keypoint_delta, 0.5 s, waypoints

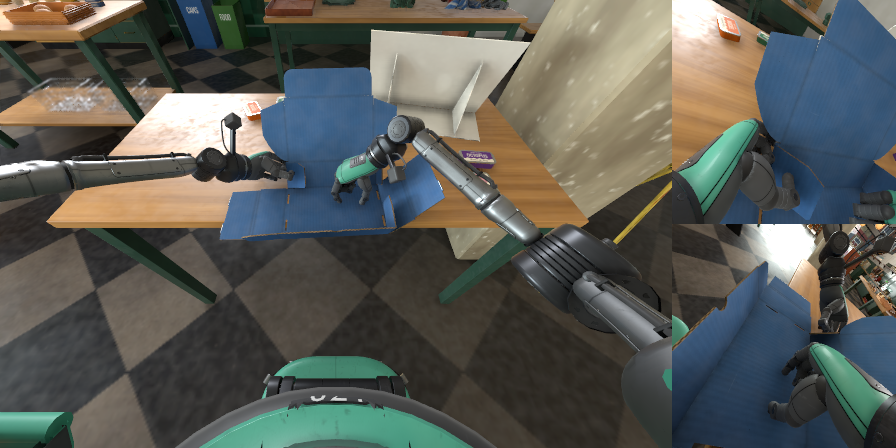R 39 445 398, 4 100 0, -99 4 11, 28, tips 15 17 125, 15 76 125, 6 43 74, -10 40 66, -22 39 59. L -114 423 486, 88 47 4, 21 -31 -92, 20, tips 17 -20 106, 17 -65 108, 6 -44 72, -10 -40 66, -21 -39 60. Base. Head 0 46. Camera 1263, 0 81 58, 100 0 0

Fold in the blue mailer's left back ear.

R497517501518498495496503497t500500500i499522500m500500500r500500499l500500500 L508508505500499504509490476t501488498i502508497m500500494r500500495l501499495 B500500500
